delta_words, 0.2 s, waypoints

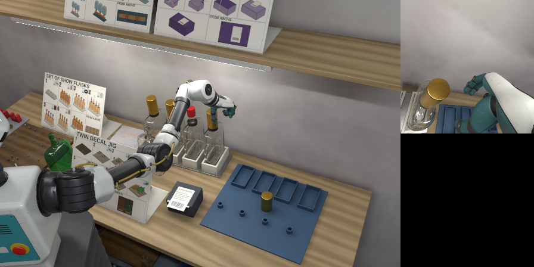R 11 1013 1281, 0 100 0, 79 0 61, 57, tips 15 11 124, 24 83 125, 7 83 126, -10 40 66, -21 39 59. Base. Camera 1328, -5 65 76, 100 8 0

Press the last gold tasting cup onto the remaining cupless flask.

R right 31 down 34 near 39 cw 3t500500500i500500500m500500500r500500500l500500500 B500500500
